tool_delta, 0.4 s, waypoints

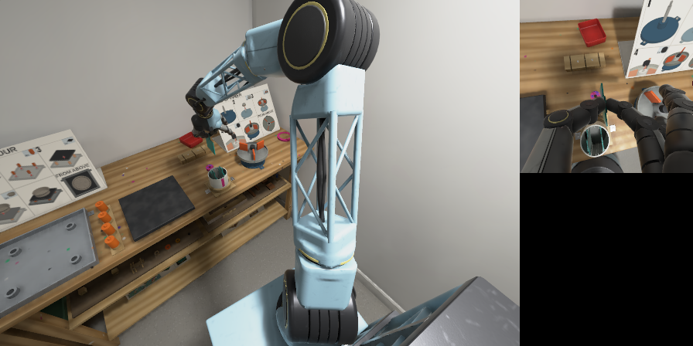R -235 518 792, -17 85 49, 90 -8 44, 0, tips 0 -13 174, 30 95 176, 0 7 177, -30 101 174. Base. Camera 757, 0 70 72, 100 0 0

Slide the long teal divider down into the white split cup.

R407485458503499496500t500526486i500500500m500462475r500500500 B500500500
